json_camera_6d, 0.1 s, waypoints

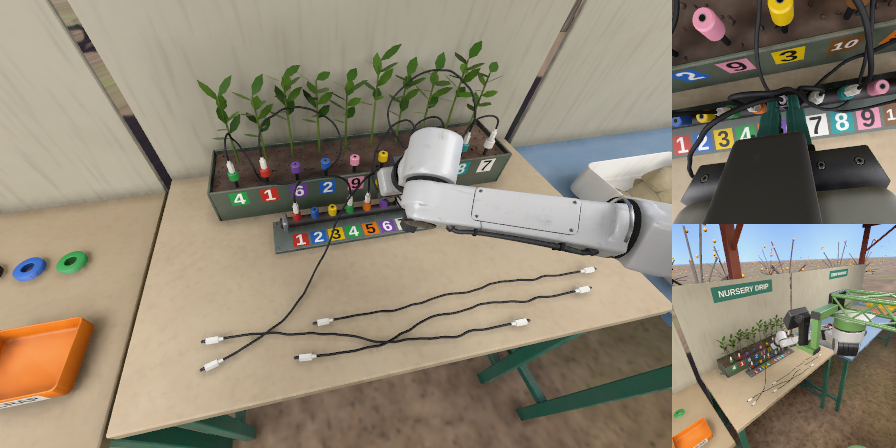R 117 -73 637, -11 10 99, 98 -15 12, 11. Base. Head -12 50. Camera 536, 0 -64 -77
{"arm": {"position": [0.117, -0.073, 0.637], "rotation": [-0.161, -0.984, 0.080, 0.981, -0.150, 0.125], "gripper": 0.011}, "base": [0.000, 0.000, 0.000], "head": [-0.209, 0.872]}

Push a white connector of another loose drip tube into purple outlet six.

{"arm": {"position": [0.117, -0.074, 0.637], "rotation": [-0.161, -0.984, 0.080, 0.981, -0.150, 0.124], "gripper": 0.000}, "base": [0.000, 0.000, 0.001], "head": [-0.205, 0.871]}
